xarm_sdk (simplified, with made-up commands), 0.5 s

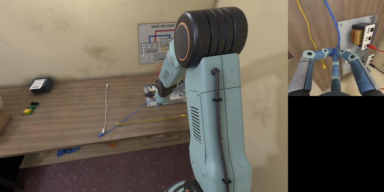R 455 -232 124, 34 -24 -91, 39 -85 36, 4, tips 0 -20 145, 4 2 146, -6 2 148. Base. Head -33 45. Camera 39 165 742, 59 -39 -71, -55 -83 0
arm.set_servo_cartesian([454.5, -231.6, 124.4, 158.4, -11.1, 29.0])
arm.set_gripper_position(27)
arm.move_thumb(0.0, -20.3, 145.4)
arm.move_index(3.7, 2.2, 146.0)
arm.move_middle(-5.6, 2.4, 147.5)
base.move(0.0, 0.0, 0.0)
head.move(-33.5, 45.2)

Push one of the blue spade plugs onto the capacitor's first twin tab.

arm.set_servo_cartesian([476.0, -276.0, 140.6, 155.5, -21.8, 19.7])
arm.set_gripper_position(212)
arm.move_thumb(0.0, 6.6, 129.0)
arm.move_index(-30.0, -17.3, 112.0)
arm.move_middle(31.0, -17.7, 110.4)
base.move(0.3, 0.1, 0.0)
head.move(-33.4, 45.2)
